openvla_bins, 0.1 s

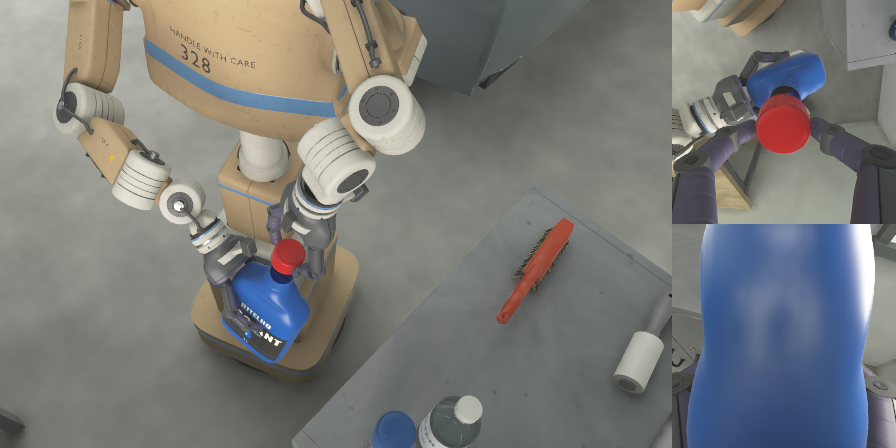R -114 149 985, 55 79 25, -57 58 -58, 59, tips 0 -43 146, 0 33 146. L -68 43 824, -29 49 82, 55 79 -28, 39, tips 0 28 145, 0 -28 146. Camera 1137, 5 -51 -86

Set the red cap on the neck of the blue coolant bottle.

128 128 128 128 128 128 88 128 128 128 128 128 128 128 129 129 136 115 107 50 128 128 128 128 128 128
